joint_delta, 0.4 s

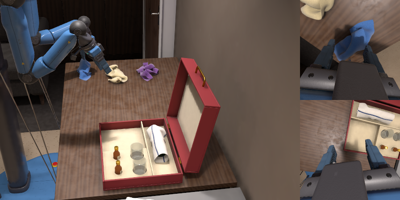R joints 3 -4 141 1 -110 -27, 440 -229 355, 47 -1 -88, 36 -91 20, 68. L joints 28 -10 111 -3 -96 -84, 349 374 144, 5 9 -99, -82 -56 -9, 67. Torso joints 843. Base. Camera 431 -1816 1172, 12 84 -53, 99 -13 1

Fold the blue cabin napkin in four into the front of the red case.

L467491489503513706492 B500500500
